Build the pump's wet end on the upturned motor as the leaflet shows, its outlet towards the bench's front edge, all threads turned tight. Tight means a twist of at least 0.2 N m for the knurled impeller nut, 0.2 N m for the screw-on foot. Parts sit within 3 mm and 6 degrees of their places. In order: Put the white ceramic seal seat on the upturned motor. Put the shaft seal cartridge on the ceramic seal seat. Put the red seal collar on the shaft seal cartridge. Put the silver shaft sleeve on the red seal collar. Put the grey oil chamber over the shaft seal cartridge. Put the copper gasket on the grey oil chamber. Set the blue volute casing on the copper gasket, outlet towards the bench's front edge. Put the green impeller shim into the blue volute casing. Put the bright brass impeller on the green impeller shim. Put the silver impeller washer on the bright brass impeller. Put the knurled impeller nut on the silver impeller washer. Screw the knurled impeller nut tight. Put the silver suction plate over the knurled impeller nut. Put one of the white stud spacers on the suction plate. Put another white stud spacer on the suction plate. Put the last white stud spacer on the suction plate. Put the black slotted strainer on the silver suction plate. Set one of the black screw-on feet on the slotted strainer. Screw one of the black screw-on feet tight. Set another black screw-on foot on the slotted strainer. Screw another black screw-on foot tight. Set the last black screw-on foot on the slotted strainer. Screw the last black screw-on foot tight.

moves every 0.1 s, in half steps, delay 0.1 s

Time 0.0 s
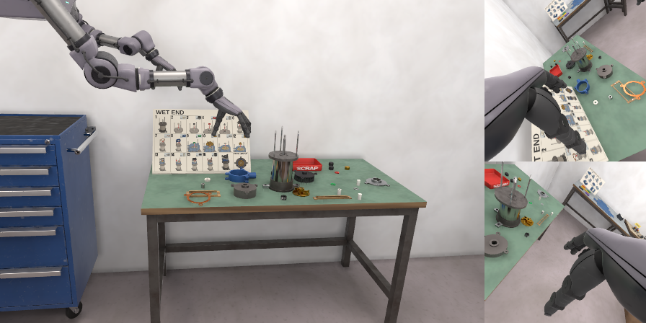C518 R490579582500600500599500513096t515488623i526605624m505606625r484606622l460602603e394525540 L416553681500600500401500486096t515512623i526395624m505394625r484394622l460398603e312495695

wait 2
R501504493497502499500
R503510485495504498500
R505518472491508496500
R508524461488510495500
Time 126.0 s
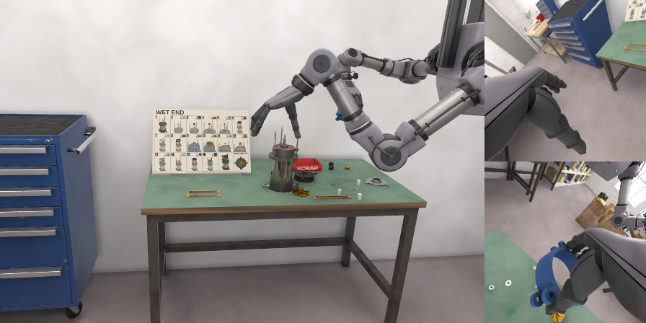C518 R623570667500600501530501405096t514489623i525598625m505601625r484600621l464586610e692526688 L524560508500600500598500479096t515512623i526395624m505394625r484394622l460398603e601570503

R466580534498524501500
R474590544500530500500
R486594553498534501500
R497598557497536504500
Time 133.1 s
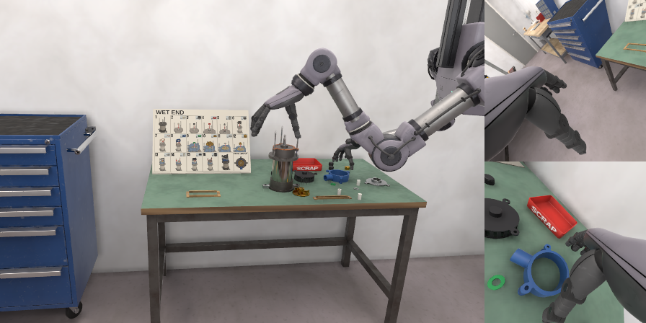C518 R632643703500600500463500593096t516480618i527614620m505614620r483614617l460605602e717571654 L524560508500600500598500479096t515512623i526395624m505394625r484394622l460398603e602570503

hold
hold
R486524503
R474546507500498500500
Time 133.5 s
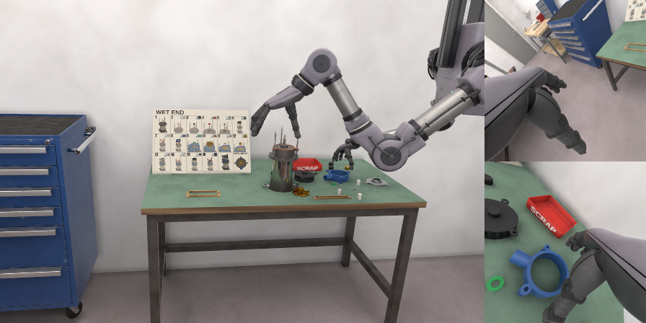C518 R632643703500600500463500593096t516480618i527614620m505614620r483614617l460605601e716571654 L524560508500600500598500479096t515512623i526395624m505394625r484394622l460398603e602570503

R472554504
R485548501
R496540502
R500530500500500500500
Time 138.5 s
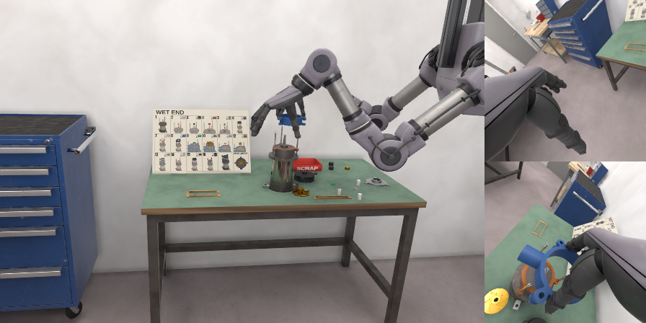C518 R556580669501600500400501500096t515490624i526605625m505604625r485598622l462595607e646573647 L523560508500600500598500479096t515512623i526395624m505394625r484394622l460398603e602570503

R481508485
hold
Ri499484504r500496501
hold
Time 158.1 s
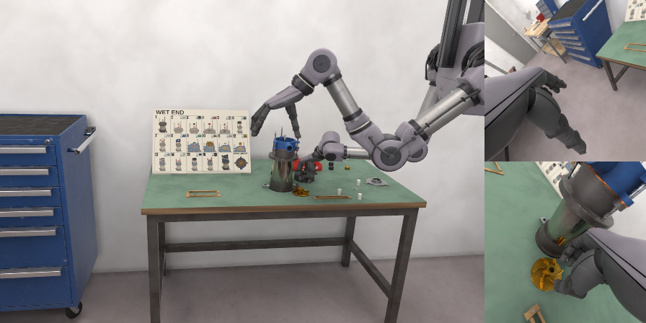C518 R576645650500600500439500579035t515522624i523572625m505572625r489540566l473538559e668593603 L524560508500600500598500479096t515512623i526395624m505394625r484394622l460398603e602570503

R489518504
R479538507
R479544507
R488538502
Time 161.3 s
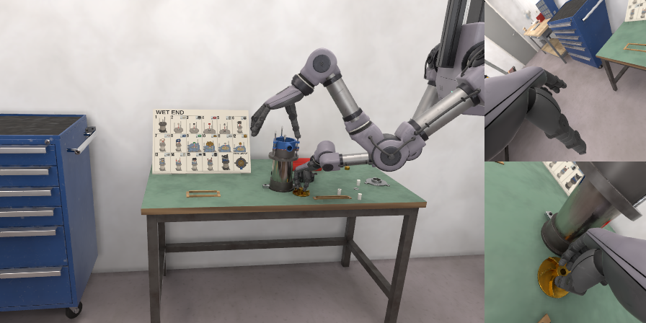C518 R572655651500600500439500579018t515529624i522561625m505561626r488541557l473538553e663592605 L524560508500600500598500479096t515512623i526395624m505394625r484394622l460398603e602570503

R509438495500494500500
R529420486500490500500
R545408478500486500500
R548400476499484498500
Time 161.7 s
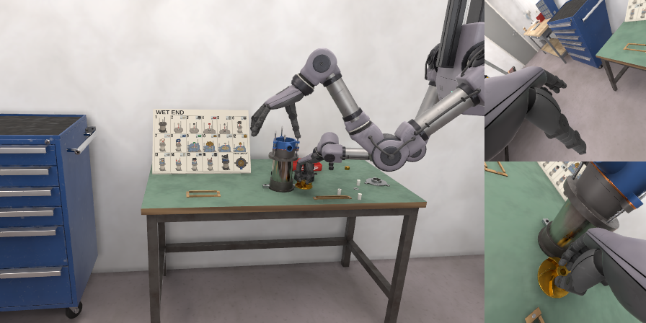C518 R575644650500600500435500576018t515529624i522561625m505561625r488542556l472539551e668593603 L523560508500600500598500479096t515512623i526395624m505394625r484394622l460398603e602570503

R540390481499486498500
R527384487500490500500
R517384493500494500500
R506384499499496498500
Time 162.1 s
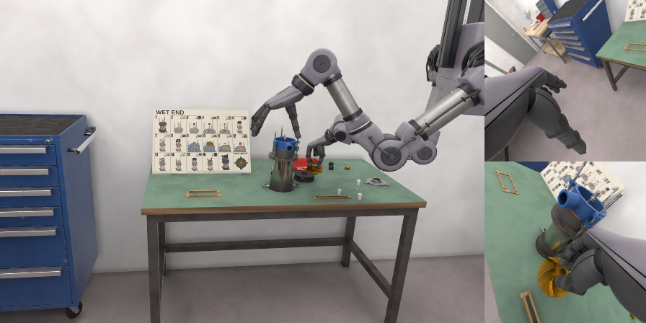C518 R584623646499600500429499570018t515528624i522561625m505561625r488542556l472539551e675594599 L524560508500600500598500479096t515512623i526395624m505394625r484394622l460398603e602570503

R492384507
R477384517
R467388523500504500500
R453394530500506500500
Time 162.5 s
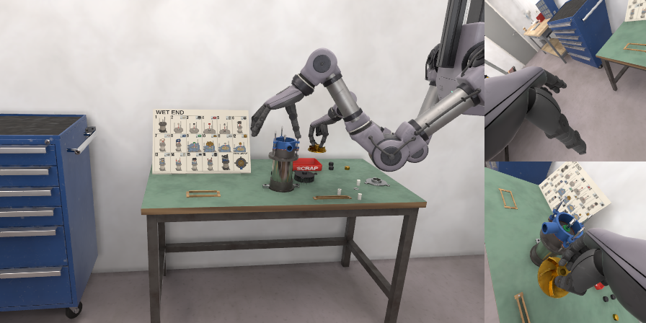C518 R583600646500600500427500569018t515528624i522561625m505561625r488542556l472539551e665592602 L524560508500600500598500479096t515512623i526395624m505394625r484394622l460398603e602570503

R440402537500506500500
R427420546502506499500
R420438553
R411468558
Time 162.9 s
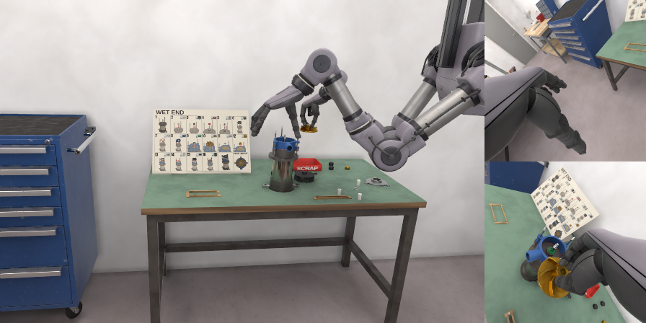C518 R572580654500600500430500572018t515528624i522561625m505561625r488542556l472539551e645585611 L524560508500600500598500479096t515512623i526395624m505394625r484394622l460398603e602570503

R410494561500498500500
R426520552500496500500
R449530537501494502500
R474524519501494502500
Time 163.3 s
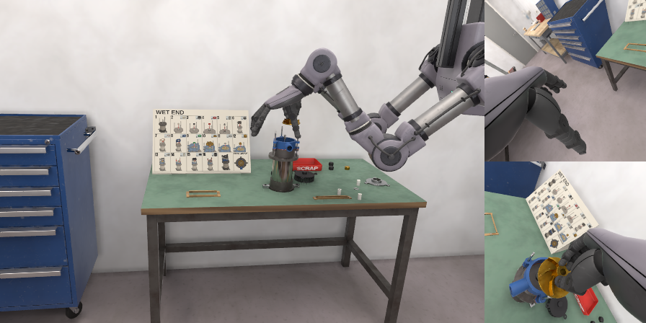C518 R555578665501600500430501571018t515528624i522561625m505561625r488542556l472539551e633575622 L523560508500600500598500479096t515512623i526395624m505394625r484394622l460398603e602570503

hold
R498502501
R500502500501500502500
R500500500
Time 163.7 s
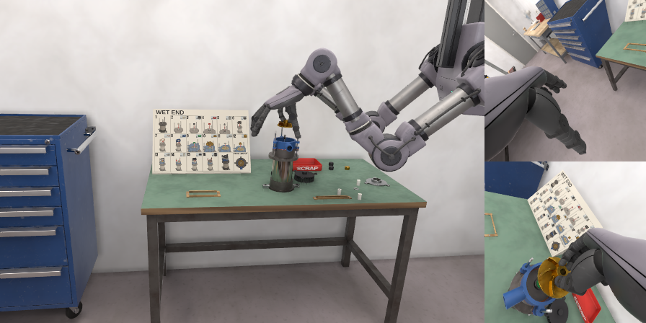C518 R551581668501600500428501569018t515528624i522561625m505561625r488542556l472539551e632575624 L524560508500600500598500479096t515512623i526395624m505394625r484394622l460398603e602570503

R500502500
R497518499
R497540499
R497546499
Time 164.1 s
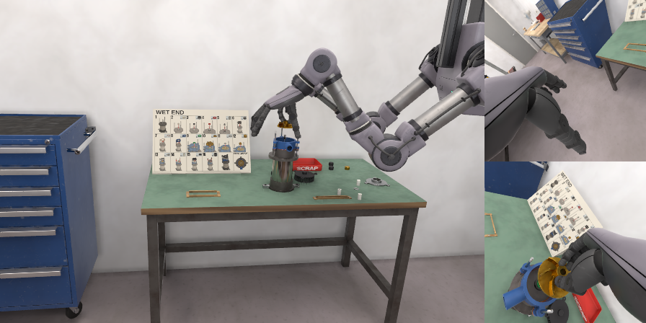C518 R551583668500600500428500569018t515528624i522561625m505561625r488542556l472539551e633575624 L524560508500600500598500479096t515512623i526395624m505394625r484394622l460398603e602570503

R498540501
R498528501
R500520500
R500520500
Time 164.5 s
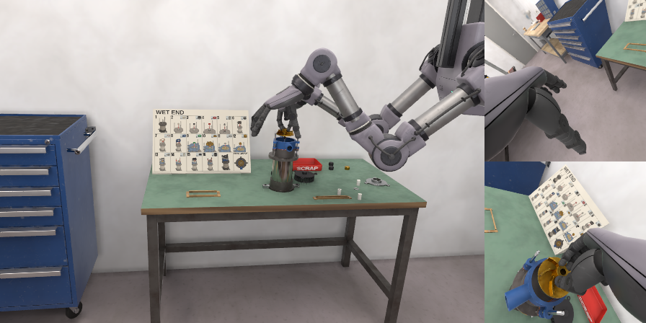C518 R551591668500600500428500569018t515528624i522561625m505561625r488542556l472539551e636578623 L524560508500600500598500479096t515512623i526395624m505394625r484394622l460398603e602570503

R500526500
R500534500
R500536500
R500532500
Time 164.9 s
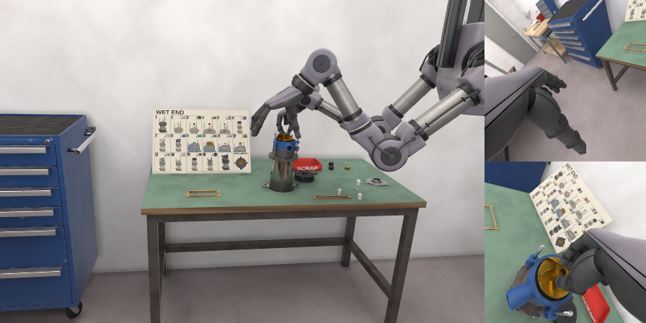C518 R551597668500600500428500569018t515528624i522561625m505561625r488542556l472539551e638579622 L524560508500600500598500479096t515512623i526395624m505394625r484394622l460398603e602570503

R500524500
hold
R500502500m500489495r500501499l500501500
hold
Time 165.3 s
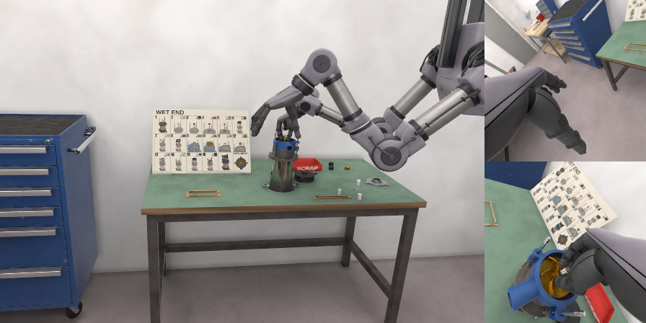C518 R551602668500600500428500569018t515528624i522561625m505561625r488542556l472539551e640580621 L524560508500600500598500479096t515512623i526395624m505394625r484394622l460398603e602570503

hold
R500502500t502514496i499493498m500494498
Rt500499500i500499500m500499500r500499501l500499500
Ri500501500m500501500
hold
Rt500501500i500501500m500501500
Rt500499500i500502500m500501500
Rt500496500i501506500m500506500
Rt500495500i501508500m500508500r500499504l500499504
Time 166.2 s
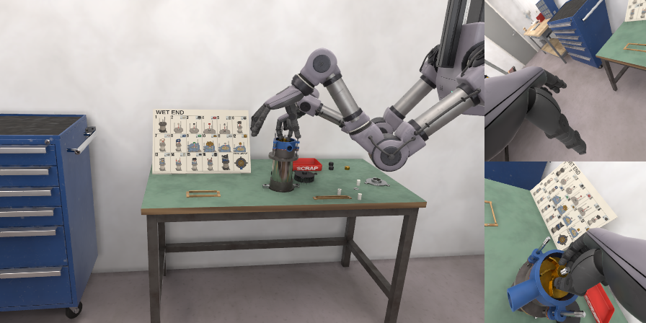C518 R551602668500600500428500569022t515526625i522563625m505563626r488542556l472539551e640580621 L524560508500600500598500479096t515512623i526395624m505394625r484394622l460398603e602570503

Rt500498500i501508500m500509500r500498506l500498505
Ri500503500m500507500r500498507l500498505
R500492500i500499500r500499506l500500505
R500478500t501501499
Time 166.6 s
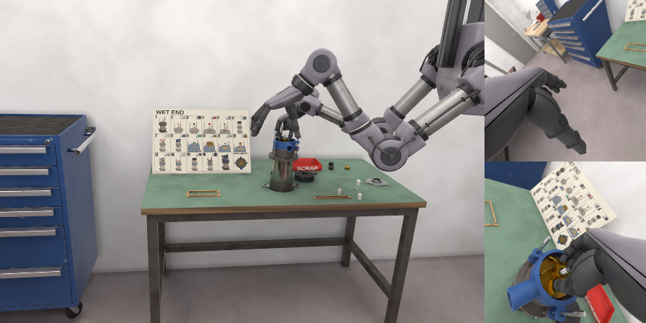C518 R551602668500600500428500569034t514523625i523571625m505572625r489540563l473537556e640580621 L524560508500600500598500479096t515512623i526395624m505394625r484394622l460398603e602570503

R498456501m500499500
R498436501m500497500r500500501l500500501
R500428500t500501500
R500434500m500498500
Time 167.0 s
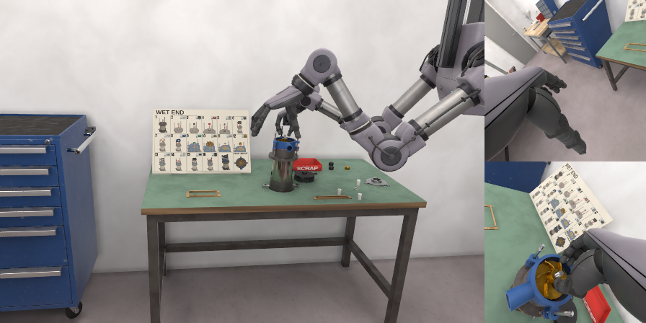C518 R551595668500600500428500569032t515524624i522569625m505572625r489540566l473538559e637579622 L524560508500600500598500479096t515512623i526395624m505394625r484394622l460398603e602570503

R500456500
R500480500
hold
hold
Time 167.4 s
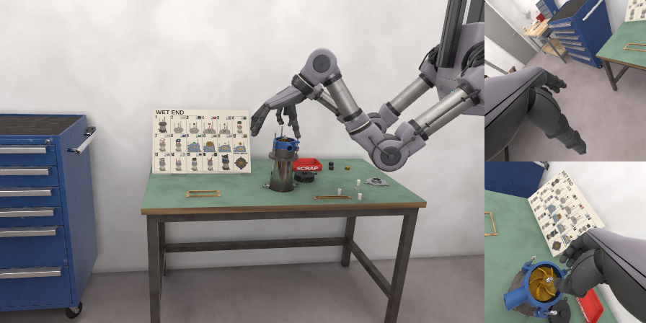C518 R551585668500600500428500569030t515525624i522569625m505570625r489540566l473538559e634576623 L523560508500600500598500479096t515512623i526395624m505394625r484394622l460398603e602570503

hold
Rt500499501i500502501m500499500
Rt500491502i501511502m500491496
Rt500478502i502523502m500477477
Rt500469499i503530499m500477462
Rt500472497i502524497m500486461
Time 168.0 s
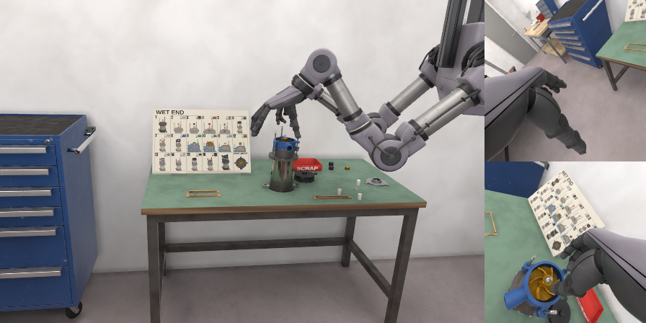C518 R551585668500600500428500569044t515510626i524586628m505552611r489540566l473538559e634576623 L524560508500600500598500479096t515512623i526395624m505394625r484394622l460398603e602570503

Rm500497475
Rm500498489
Rm500499494
Rm500499496
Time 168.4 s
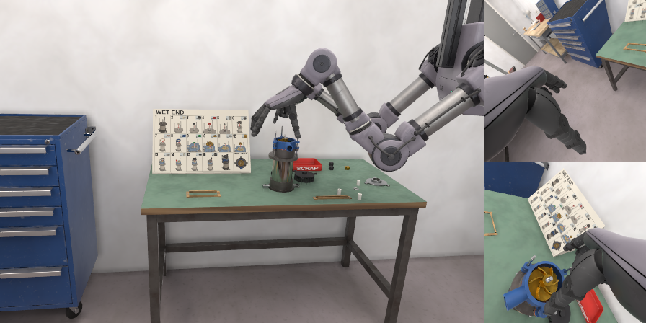C518 R551585668500600500428500569070t515488623i526602625m505544578r489540566l473538559e634576623 L524560508500600500598500479096t515512623i526395624m505394625r484394622l460398603e602570503

R517500502500506500500t500503501i500497500
R548500504500516500500t500506501i499494500
R580506504500526500500t500509501i499491500
R599518505500532500500t500511500i499493499
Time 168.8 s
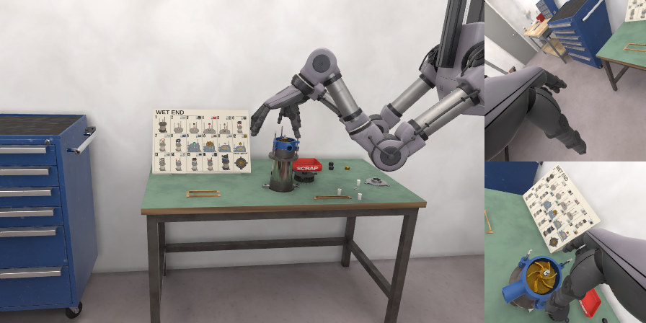C518 R557585668500600500433500574063t515492624i525597627m505544574r489540566l473538559e637578623 L523560508500600500598500479096t515512623i526395624m505394625r484394622l460398603e602570503

R606530506500536500500t500511498i499493497
R607540503499536498500t500511493i499492493
R601548502499534498500t500511489i499490489
R597554502499534498500t500510486i499491486
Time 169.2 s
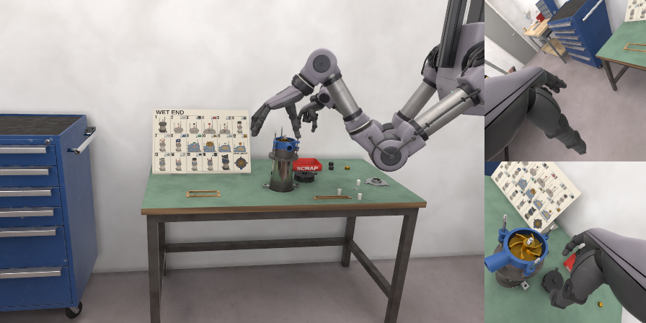C518 R578591669500600500453500588042t515507620i524585621m505544574r489540566l473538559e652586623 L524560508500600500598500479096t515512623i526395624m505394625r484394622l460398603e602570503

R594562501499532498500t500510490i499491490
R591566500499528498500t500510495i499491495
R589572500500526500500t501505499i500495499m500500499r500500499l500500499
R584572500500524500500t500502500i500499500m500500499r500500501l500499500
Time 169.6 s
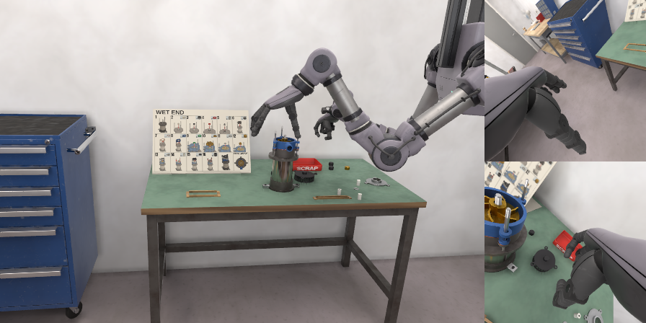C518 R597604669500600500473500596024t515520609i523573609m505544574r489540566l473538559e671592622 L524560508500600500598500479096t515512623i526395624m505394625r484394622l460398603e602570503

R583576498500522500500t500502500i500498500m500500501r500500501
R580576497499520498500t500507498i499493498m500500499r500500499l500500499
R580576497499516498500t500500499i500499500m500500501r500500499l500501500
R581578499500514500500t500501500i500498500m500500499
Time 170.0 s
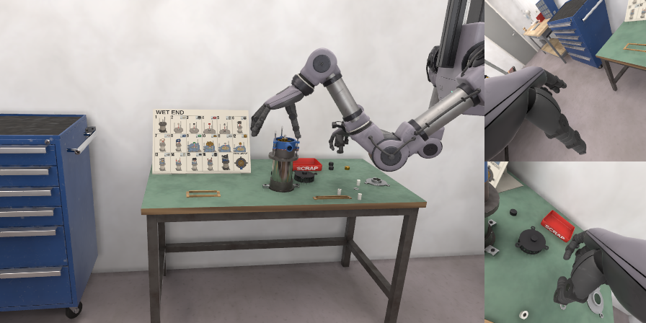C518 R614620669500600500489500599017t516524608i523568609m505544574r489540566l473537559e691593621 L524560508500600500598500479096t515512623i526395624m505394625r484394622l460398603e602570503

R584578500500512500500t500498501i500503501m500500501r500500501l500500501
R584576500500512500500
R584576500500510500500
R580572500500510500500
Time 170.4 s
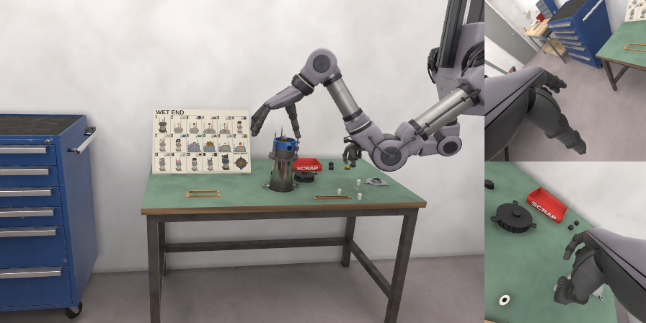C518 R631636669500600500497500600019t516523609i523571609m505544574r489540566l473538559e709589620 L524560508500600500598500479096t515512623i526395624m505394625r484394622l460398603e602570503

R573570501500508500500
R553560501500506500500
R532542501500504500500
R512520500
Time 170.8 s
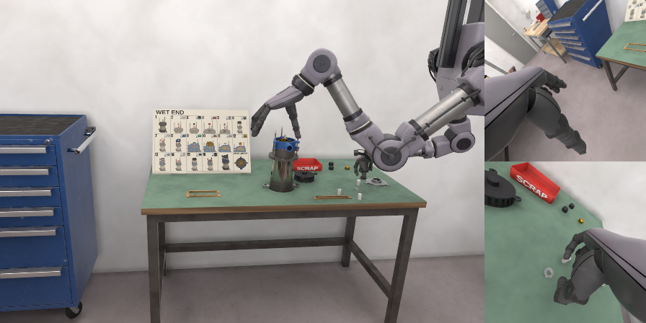C518 R645649669500600500503500600020t516523609i523571609m505544575r489540566l473538560e720585619 L524560508500600500598500479096t515512623i526395624m505394625r484394622l460398603e602570503

hold
R500500500
hold
R497512504
R490534510
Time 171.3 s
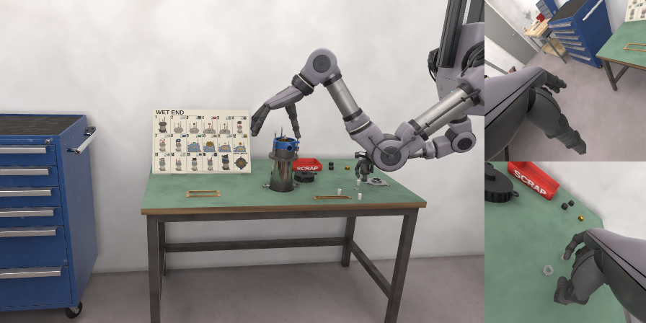C518 R646651669500600500503500600020t516523609i523571609m505544575r489540566l473538560e721585619 L524560508500600500598500479096t515512623i526395624m505394625r484394622l460398603e602570503

R487550514
R486552512
R493544508
R496534505
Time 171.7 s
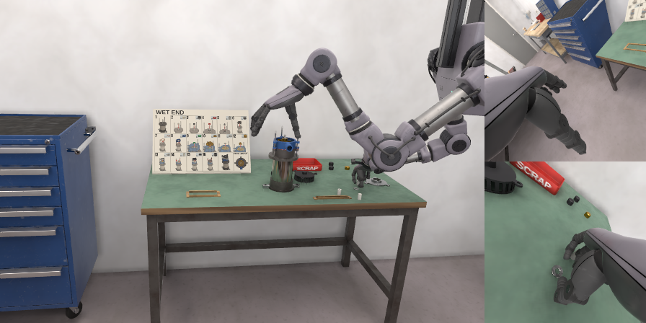C518 R643660672500600500503500600020t516523609i523571609m505544575r489540566l473538560e716587619 L524560508500600500598500479096t515512623i526395624m505394625r484394622l460398603e602570503

R499522503
R500510500
hold
Ri500500501
hold
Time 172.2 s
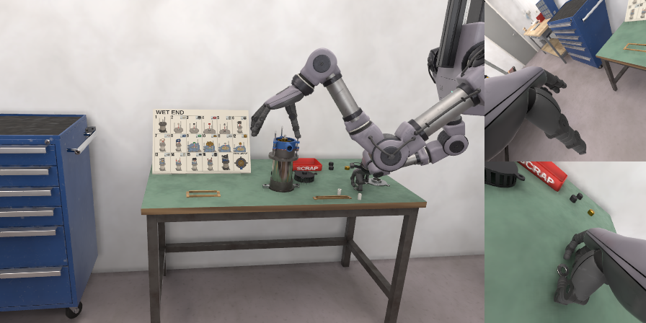C518 R643664672499600500503500600019t516523608i523570609m505544575r489540566l473538560e714588618 L524560508500600500598500479096t515512623i526395624m505394625r484394622l460398603e602570503

Rt500503500i500497500
Rt500505500i500495500
hold
Ri500496500
Ri500496501
Ri500496501
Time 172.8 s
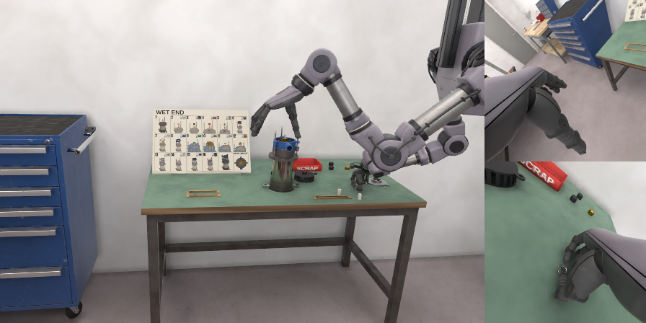C518 R643664672499600500503500600013t516527608i523565609m505544575r489540566l473538560e714588618 L524560508500600500598500479096t515512623i526395624m505394625r484394622l460398603e602570503

Rt500502501i500496501
Rt500503500i500495500
Rt500504500i500495500
Rt500501499i500499499m500500499r500500499
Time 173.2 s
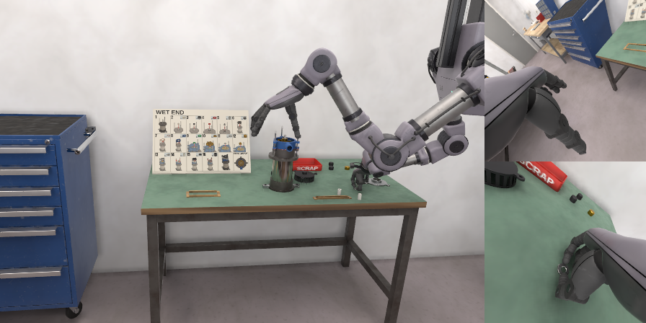C518 R643664672499600500503500600009t515528608i522561610m505544575r489540566l473538560e714588618 L524560508500600500598500479096t515512623i526395624m505394625r484394622l460398603e602570503

Rt501503499i500497498m500500497r500500497l500500498
hold
Rt501505499i500495498m500500497r500500497l500500497
Rm500500497r500500497
hold
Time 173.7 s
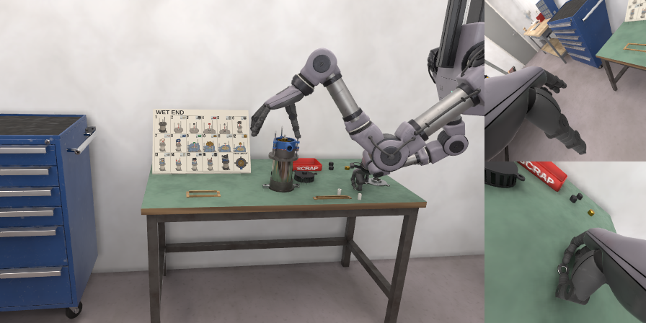C518 R643664672499600500503500600009t516528608i522561609m505544572r489540563l473538557e714588618 L524560508500600500598500479096t515512623i526395624m505394625r484394622l460398603e602570503

Rm500500497r500500497l500500498
hold
R502498499t500504499m500500497r500501498l500500498
R502486499
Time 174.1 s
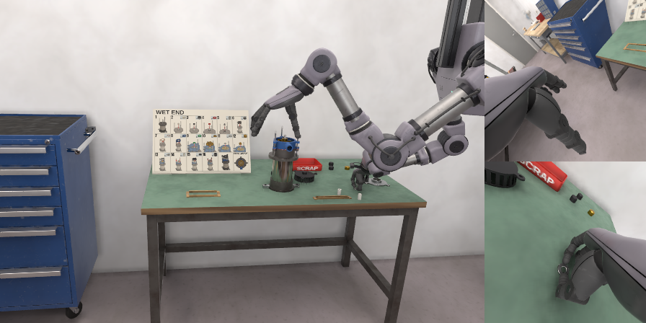C518 R643664672499600500503500600009t516528608i522561609m505544568r489540560l473538555e714588618 L524560508500600500598500479096t515512623i526395624m505394625r484394622l460398603e602570503

R497468499m500500497r500501498l500501498
R491448500500498500500
R474432503502496499500
R448420501500494500500
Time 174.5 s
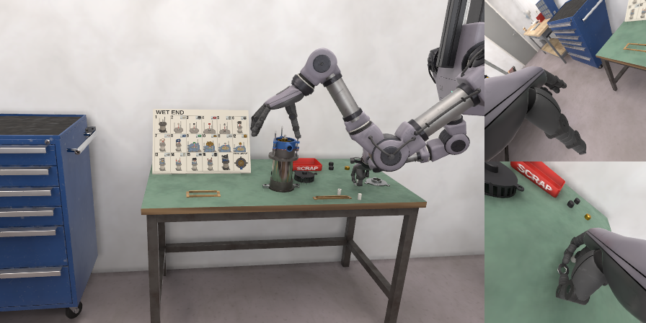C518 R642656672500600500502500600009t515528609i522561609m505544565r488541558l473538553e716587619 L524560508500600500598500479096t515512623i526395624m505394625r484394622l460398603e602570503

R426416502500492500500t501505498m500501500r500501500l500501499
R414414501500490500500
R416416500499490498500
R416416500499490498500
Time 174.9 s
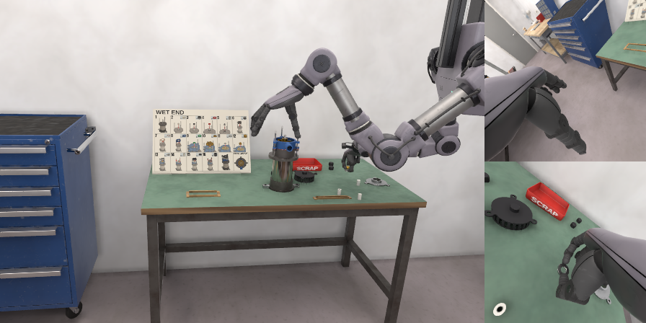C518 R627639672500600500496500600010t515528609i522561609m505545565r488542557l472539552e708589621 L524560508500600500598500479096t515512623i526395624m505394625r484394622l460398603e602570503

R416416500500490500500
R416416500500490500500
R418414499500488500500
R418414499500486500500
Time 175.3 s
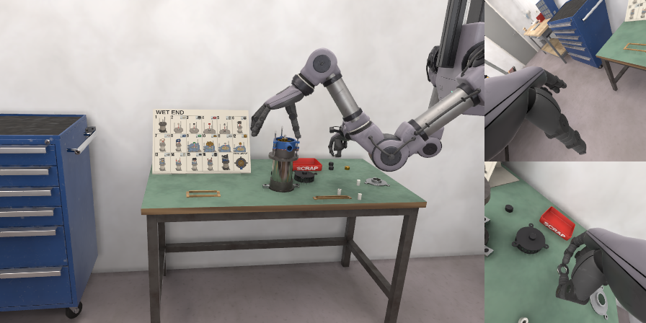C518 R610621672500600500489500599010t515528609i522561609m505545565r488542557l472539552e691592623 L524560508500600500598500479096t515512623i526395624m505394625r484394622l460398603e602570503

R419416498500482500500
R417416498500480500500
R414416497500478500500
R411420496500476500500
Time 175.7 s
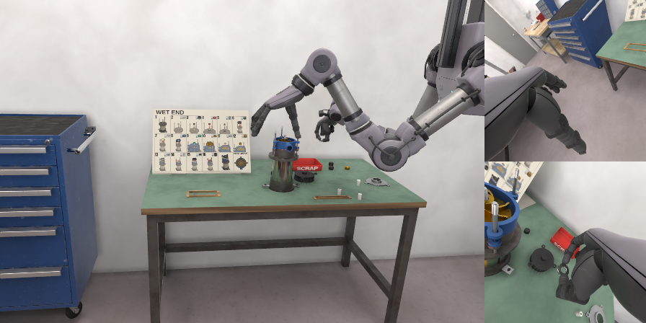C518 R593604672500600500476500597010t515528609i522561609m505545565r488542557l472539552e671591623 L524560508500600500598500479096t515512623i526395624m505394625r484394622l460398603e602570503

R407426496500472500500
R402436496500468500500
R397452495501466502500
R389470492501464502500
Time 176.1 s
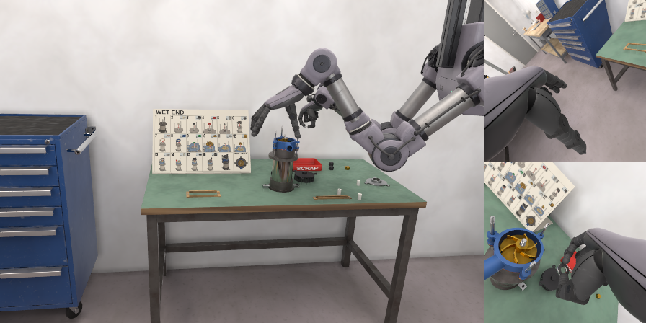C518 R573589671500600500457500590010t515528609i522561609m505545565r488542557l472539552e650585623 L524560508500600500598500479096t515512623i526395624m505394625r484394622l460398603e602570503

R395490491501464502500
R412506493500470500500
R443512497501480502500
R474508498
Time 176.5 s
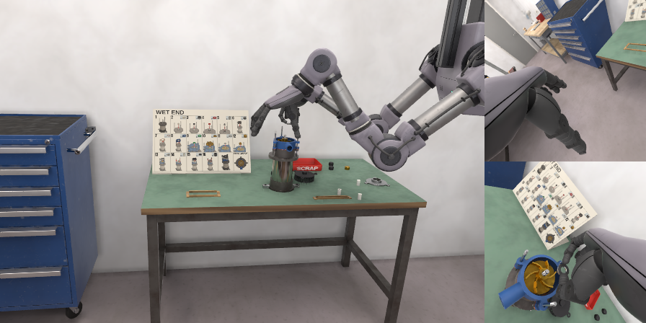C518 R552588669501600500436500577010t515528609i522561609m505545565r488542557l472539552e634576622 L523560508500600500598500479096t515512623i526395624m505394625r484394622l460398603e602570503

hold
hold
hold
R499526498
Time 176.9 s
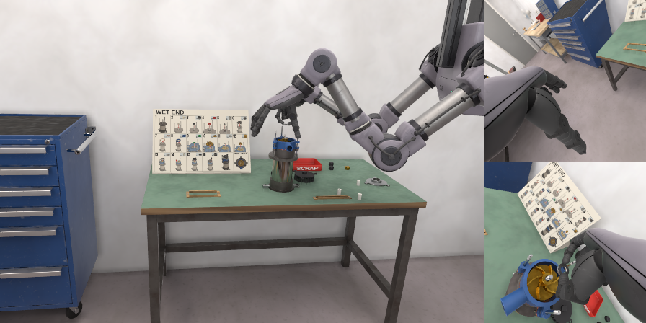C518 R552588669500600500436500576010t515528609i522561609m505545565r488542557l472539552e635577622 L524560508500600500598500479096t515512623i526395624m505394625r484394622l460398603e602570503

R500548496
R502558495
R502546499
R501536502
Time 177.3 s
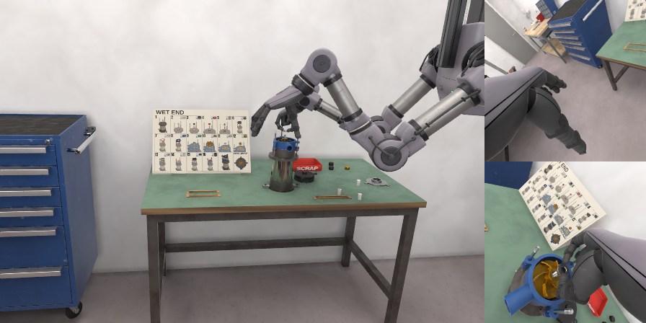C518 R552597668500600500436500577010t515528609i522561609m505545565r488542557l472539552e637579621 L524560508500600500598500479096t515512623i526395624m505394625r484394622l460398603e602570503

R500524500
R500524500
R500524500
R500516500
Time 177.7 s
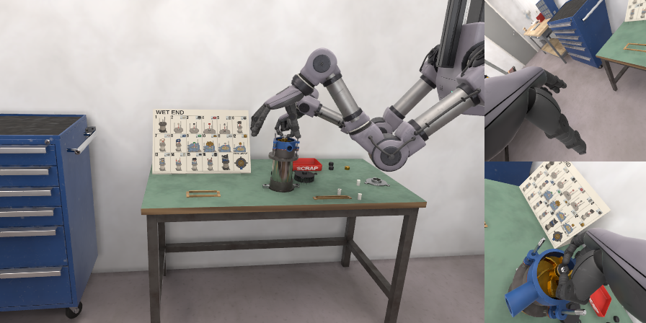C518 R552603669500600500436500577010t515528608i522561609m505545565r488542557l472539552e639580620 L524560508500600500598500479096t515512623i526395624m505394625r484394622l460398603e602570503

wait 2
Rt501503499i500498499
Rt500501500i500499500
Rt500499500i500501500
hold
Rt500498500i500502500
Rt500498500i500502500
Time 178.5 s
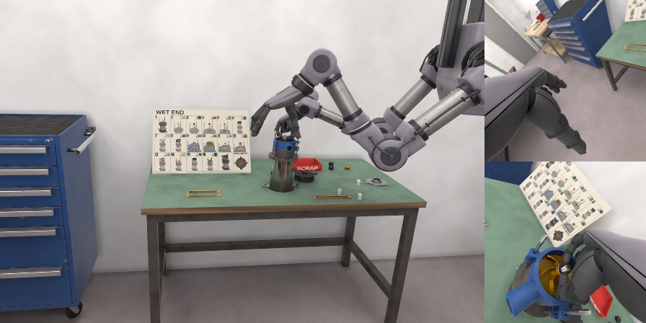C518 R552604668500600500436500577011t515527608i522562609m505545565r488542557l472539552e640580620 L524560508500600500598500479096t515512623i526395624m505394625r484394622l460398603e602570503

Rt500495500i500506500
Rt500497500m500499503r500499502l500499502
Rt500499500m500499505r500499505l500499504
Rm500499507r500498506l500499505
R500492500m500500506r500499505l500499505
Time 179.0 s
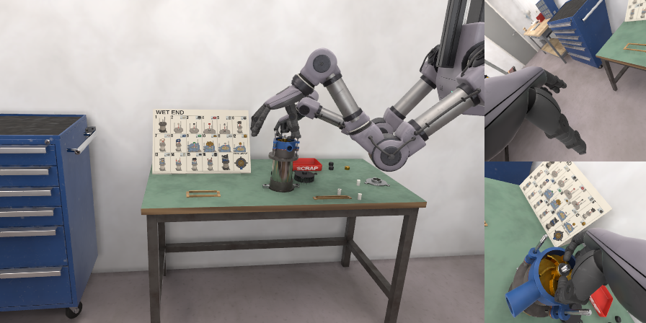C518 R552604668500600500436500577017t515524608i523567609m505544567r488541559l473539554e640580620 L524560508500600500598500479096t515512623i526395624m505394625r484394622l460398603e602570503

R500478500m500500504r500499504
R500458500l500499502
R500442500m500500501l500500501
R500436500499500498500m500500501l500500501
